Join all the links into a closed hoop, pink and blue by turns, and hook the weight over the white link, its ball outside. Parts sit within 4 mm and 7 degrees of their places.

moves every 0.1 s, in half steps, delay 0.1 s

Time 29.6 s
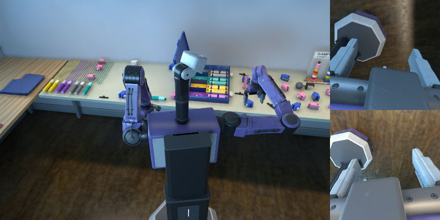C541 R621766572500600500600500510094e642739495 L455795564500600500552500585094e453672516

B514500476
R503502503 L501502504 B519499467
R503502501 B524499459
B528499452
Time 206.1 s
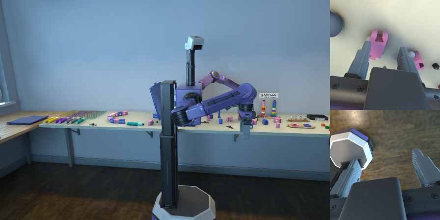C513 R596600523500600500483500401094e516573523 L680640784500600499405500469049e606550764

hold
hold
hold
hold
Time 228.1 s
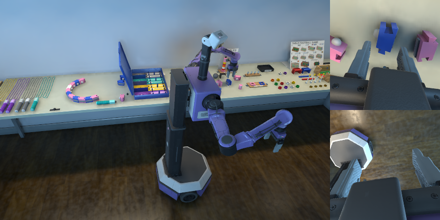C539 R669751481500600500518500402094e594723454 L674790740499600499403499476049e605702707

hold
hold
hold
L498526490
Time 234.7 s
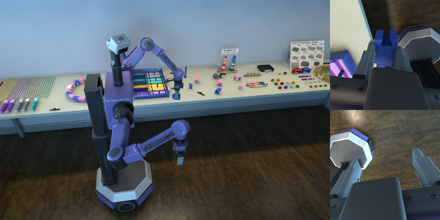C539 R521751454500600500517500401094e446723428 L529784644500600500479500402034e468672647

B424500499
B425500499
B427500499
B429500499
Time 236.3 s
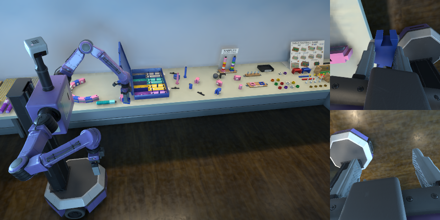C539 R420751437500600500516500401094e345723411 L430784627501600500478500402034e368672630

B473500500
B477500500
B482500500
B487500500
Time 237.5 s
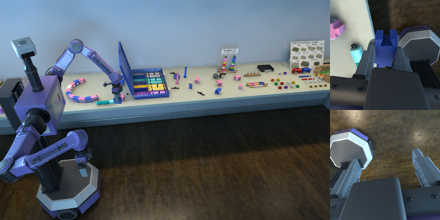C539 R409751435500600500516500401094e333723409 L412784630501600500491500400034e352669630

L381500602500428500500
L375500606500424502500
L371500608500422502500
L371500610500422502500
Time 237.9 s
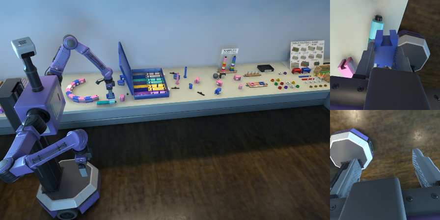C539 R409751435500600500516500401094e334723409 L392784647501600500532500405034e341663633

L373500608500422502500
L379500604500426502500
L395500589500436502500
L414500573500448502500
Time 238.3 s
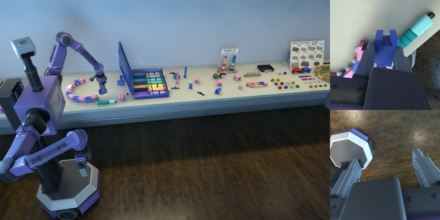C539 R409751435500600500516500401094e333723409 L372784664501600499568499427034e331661637

L445500546502466500500
hold
hold
hold
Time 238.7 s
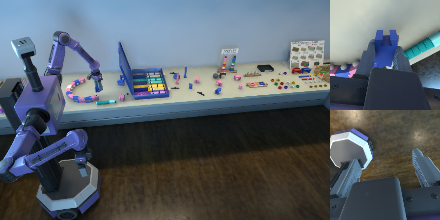C539 R409751435500600500516500401094e333723409 L366784670501600500578499438034e329661637

hold
hold
L502522496500502502500
L504542492
L504554492
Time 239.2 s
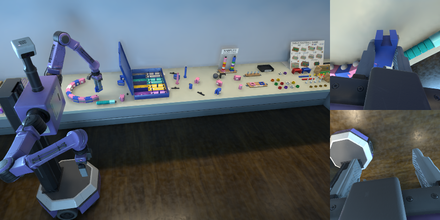C539 R408751435500600500516500401094e333723409 L365785669500600500578500437034e331662638

L502550496
L500548498
L500550500
L500554500
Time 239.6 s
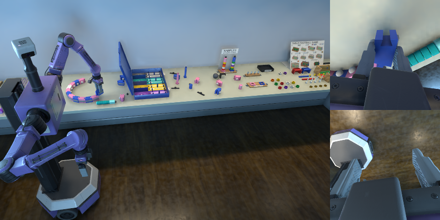C539 R409751435500600500516500401094e333723409 L366794669500600500578500437034e336666642

L500556500
L500542500
hold
hold
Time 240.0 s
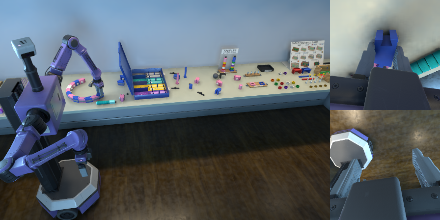C539 R409751435500600500516500401094e333723409 L366802669500600500578500437034e340671646

hold
hold
hold
L500500500498500500515
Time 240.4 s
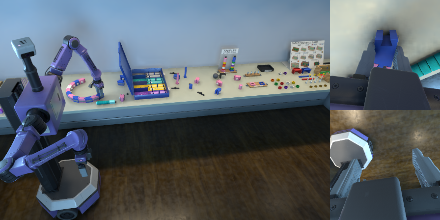C539 R409751435500600500516500401094e333723409 L366803669500600500578500437034e340671646

hold
hold
hold
L500482498
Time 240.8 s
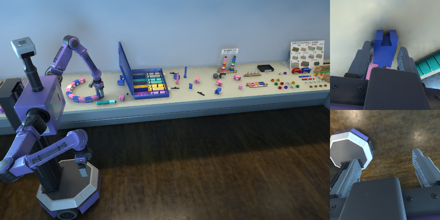C539 R409751435500600500516500401094e333723409 L366803669500600499578500437049e340671646

L502448498
L525430477502494500500e477456457
L564434446502486500500e508462438
L604454413500476500500e548478425
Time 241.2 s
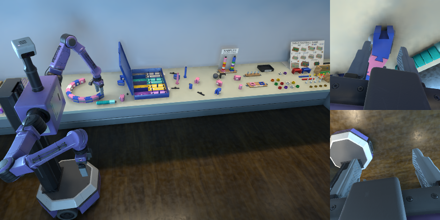C539 R408751435500600500516500401094e334723409 L370794666500600500580500439049e337666640

L629476394500470500500e576494416
L639490384498468500500e583508412
L641498378498466500500e583518410
L639498378498466498500
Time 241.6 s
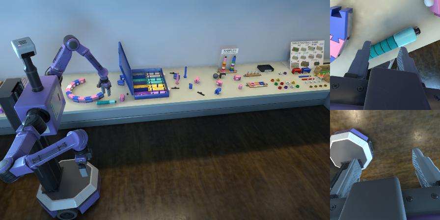C539 R409751435500600500516500401094e333723409 L391790648499600501589501454049e350666626

L639498378498466498500
L629498388498470498500
L611498403498474498500
L580500430498482498500
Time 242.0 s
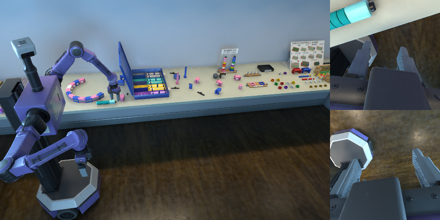C539 R409751435500600500516500401094e333723409 L412790630500600500596501471049e361671611

L545500461
hold
hold
hold
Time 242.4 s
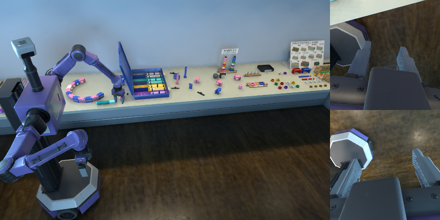C539 R409751435500600500516500401094e333723409 L418790625500600500597500475049e364673608

L500500500500500500500
hold
hold
B503500500
B509500500
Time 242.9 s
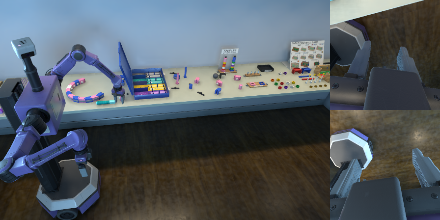C539 R409751435500600500516500401094e334723409 L418790625500600500597500475049e364673608

B517500500
B524500500
B531500501
B537500501
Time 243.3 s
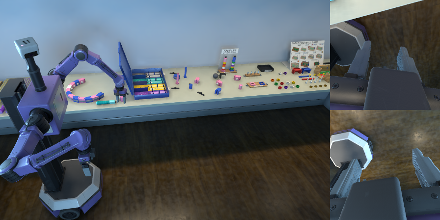C539 R416751436500600500516500401094e343723411 L426790626500600500597500475049e373673610

B543500501
B549500501
B555500501
B559500501
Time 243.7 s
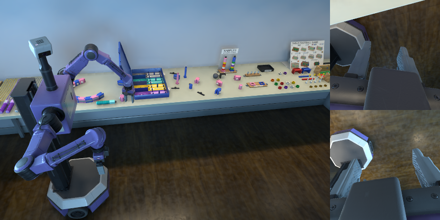C539 R435751439500600500516500401094e363723414 L444790630500600500597500475049e393673613

B563500501
B567500502
B570500502
B572500502
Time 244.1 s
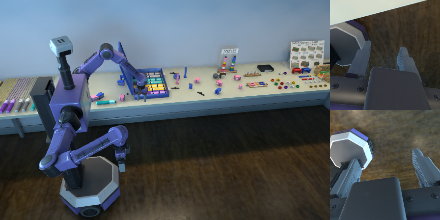C539 R462751444500600500517500401094e391723419 L470790634500600500597500475049e420673618

B573500501
B574500501
B575500502
B575500502
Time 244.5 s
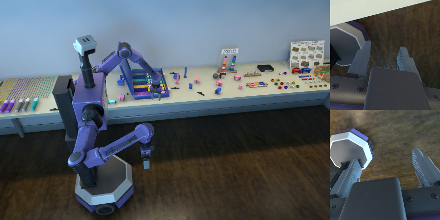C539 R493751450500600500517500401094e423723424 L501790640500600500597500476049e451673624

B574500502
B571500501
B569500501
L498498500 B566500501
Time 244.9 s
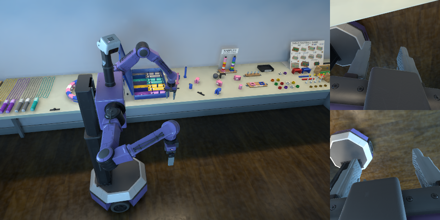C539 R525751456500600500517500402094e453723429 L531790646500600500597500476049e481673629

B562500501
B558500501
B553500501
B548500501
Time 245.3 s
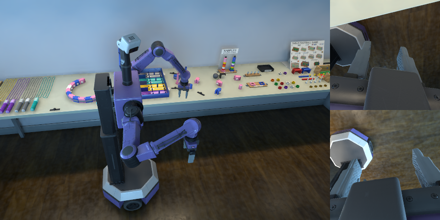C539 R550751461500600500518500402094e478723434 L556790651500600500597500476049e505673634

B542500501
B536500501
B529500501
B522500501
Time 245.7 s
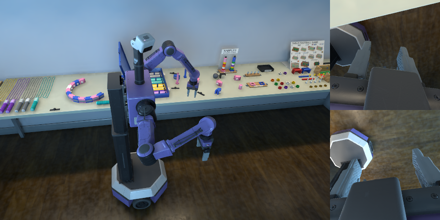C539 R567751464500600500518500402094e494723437 L573790654500600500597500477049e520673637

B515500500
B508500500
hold
hold
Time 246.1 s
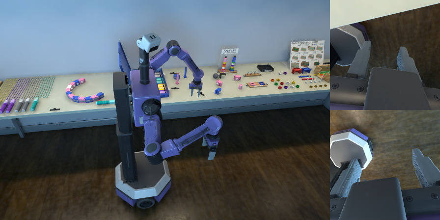C539 R573751465500600500518500402094e498723438 L578790656500600500597500477049e524673638

hold
hold
hold
L491494530500488500500
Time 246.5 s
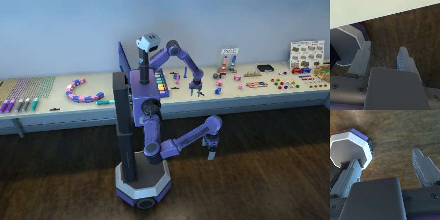C539 R573751465500600500518500402094e498723438 L578790655500600500597500477049e524673637

L478484565500476500500
L463474609500460500500
L454470637500450500500
L449466656500444500500
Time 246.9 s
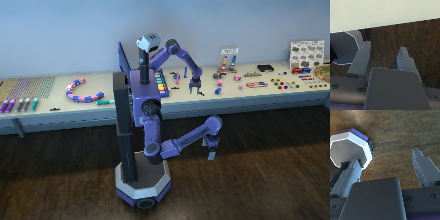C539 R572751465500600500518500402094e498723438 L574787666500600500600500491049e521671643

L447464664500442500500
L443462664500440500500
L443462666500440502500
L443462666502438502500
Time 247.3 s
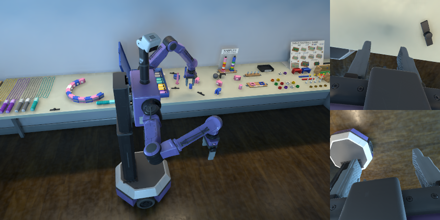C539 R573751465500600500518500402094e498723438 L565781693500600499597500524049e517671654

L445464666502440502500
L445466666502438500500
L443468668502440500500
L443478668500438500500
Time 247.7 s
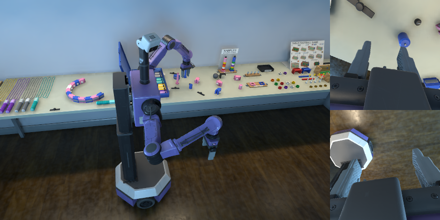C539 R573751465500600500518500402094e498723438 L556775720500600499583500556049e514675666

L443496666500440500500
L450536648502446500500
L458574625502454500500
L469594591502466500500
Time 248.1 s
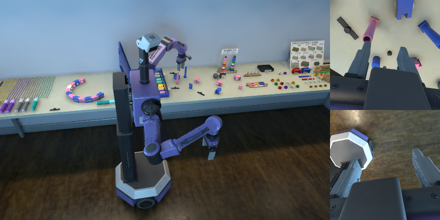C539 R572751465500600500518500402094e498723438 L547776746500600499560501580049e512689681

L480592563502478500500
L489564534502488500500
hold
hold
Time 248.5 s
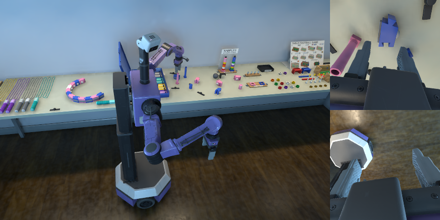C539 R573751465500600500518500402094e498723438 L544790757500600499549501587049e512701687

hold
hold
hold
L502528502
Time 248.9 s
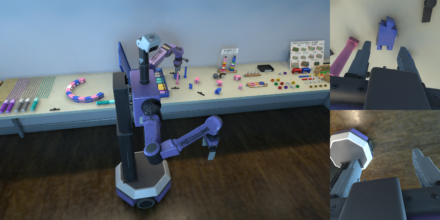C539 R572751465500600500518500402094e498723438 L544790757500600500548500588049e512701687

L502552504
L500570506
L500570504
L500550502
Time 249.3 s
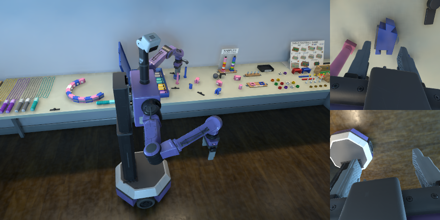C539 R573751465500600500518500402094e498723438 L544798757500600500548500588049e513708689

hold
hold
hold
hold
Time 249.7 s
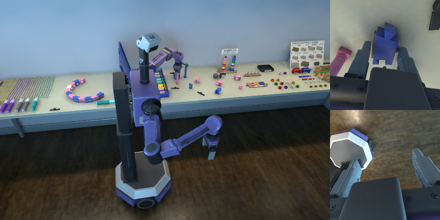C539 R572751465500600500518500402094e498723438 L544803757500600500548500588049e513710689

hold
L500500502500500500460
L500500500500500500460
L500500500500500500460
L500500500500500500490
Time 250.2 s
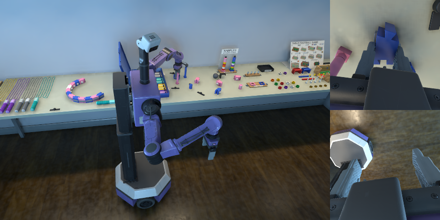C539 R572751465500600500518500402094e498723438 L544803757500600500548500588035e513710689

L500482500500500500490
L500448500500500500490
L504406492
L507368474
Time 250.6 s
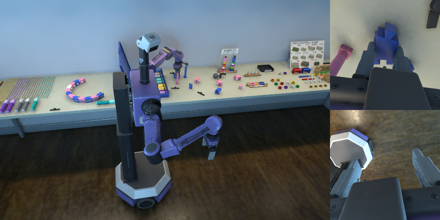C539 R573751465500600500518500402094e498723438 L544796757500600500548500588035e513705688

L515348452
L522340429
L531362403
L540404373
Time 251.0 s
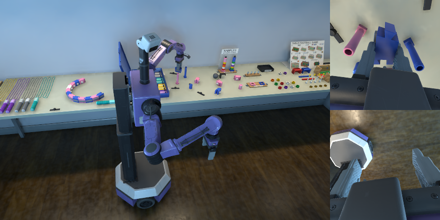C539 R572751465500600500518500402094e498723438 L548772748501600500548499587035e512685678

L548448349
L553484332
L555508326
L555528326
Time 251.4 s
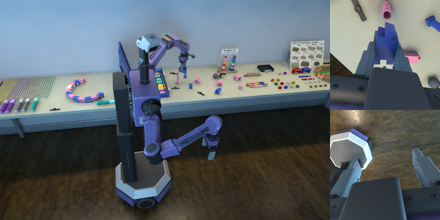C539 R573751465500600500518500402094e498723438 L556766722500600501548499588035e515672660

L555540328
L555548328
L555550330
L553550330
